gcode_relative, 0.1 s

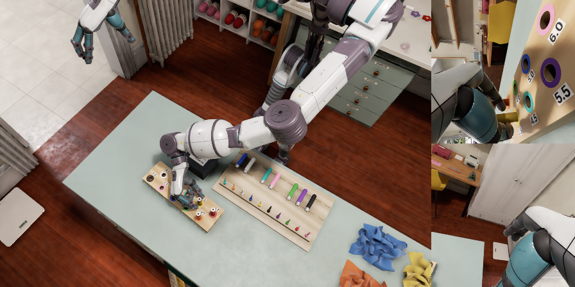R 750 -291 586, 0 0 -100, 98 -20 -1, 119, tips 21 -13 152, 30 130 154, 6 130 155. L 788 99 67, -22 76 -61, -95 -32 -6, 13, tips 22 -34 153, 23 -83 155, 9 -53 86. Base. Camera 1027 415 1242, -35 -33 -87, -70 72 1

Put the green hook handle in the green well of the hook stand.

T2 G91 G1 X0.0 Y-0.5 Z0.5 A0.0 B0.0 C0.0 S14.1
